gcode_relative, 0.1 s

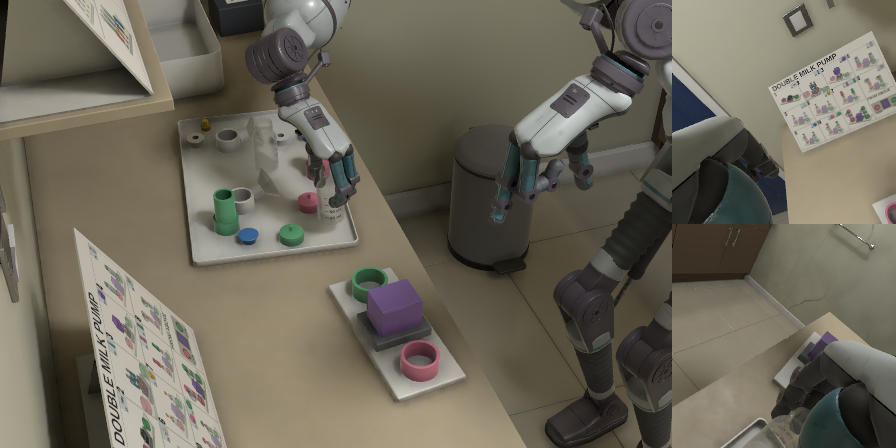R 667 -216 101, -1 3 -100, -9 100 3, 41, tips 22 26 153, 34 87 154, 9 88 155. L 645 295 413, 0 0 -100, -100 0 0, 83, tips 22 14 152, 22 -126 154, 8 -54 93. Base. Camera 1371 1058 1213, -38 -67 -64, -87 50 -1

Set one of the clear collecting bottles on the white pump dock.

T1 G91 G1 X2.6 Y17.5 Z12.6 A-0.2 B0.1 C0.9 S26.1
T2 G91 G1 X0.0 Y0.0 Z0.0 A0.0 B0.0 C0.0 S83.4
